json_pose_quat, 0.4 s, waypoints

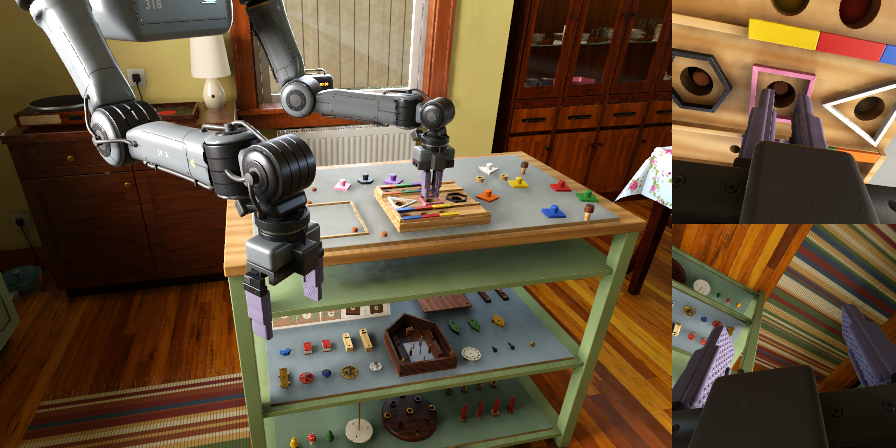R 597 -277 146, 0 0 -100, 0 -100 0, 94. L 491 394 64, 0 1 -100, -68 -73 0, 18. Base. Camera 962 -650 542, -54 71 -45, 80 60 -1
{"right": {"position": [0.597, -0.277, 0.146], "rotation": [0.000, -1.000, 0.000, 0.000], "gripper": 0.094}, "left": {"position": [0.491, 0.394, 0.064], "rotation": [0.002, -0.931, 0.366, 0.002], "gripper": 0.018}, "base": [0.000, 0.000, 0.000]}

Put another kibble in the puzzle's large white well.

{"right": {"position": [0.596, -0.277, 0.146]}, "left": {"position": [0.424, 0.355, 0.086], "gripper": 0.023}}
